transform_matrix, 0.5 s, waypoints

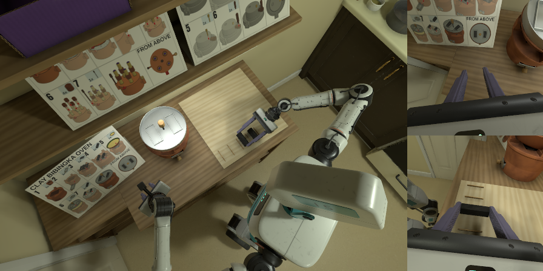R 338 -228 68, 29 73 -62, 93 -37 0, 74. L 551 261 188, 50 -1 -87, 0 -100 1, 42. Base. Camera 293 207 1229, 18 -26 -95, -82 -57 0
right matrix: 0.234 0.928 0.290 0.338 0.573 -0.372 0.730 -0.228 0.785 -0.005 -0.619 0.068; gripper: 0.074
left matrix: 0.865 0.003 0.501 0.551 0.007 -1.000 -0.006 0.261 0.501 0.009 -0.865 0.188; gripper: 0.042
base: 0.000 0.000 0.000

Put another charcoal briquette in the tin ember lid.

right matrix: 0.233 0.927 0.295 0.441 0.572 -0.376 0.729 -0.109 0.787 -0.001 -0.617 0.181; gripper: 0.064
left matrix: 0.866 0.003 0.501 0.552 0.007 -1.000 -0.007 0.261 0.501 0.009 -0.866 0.188
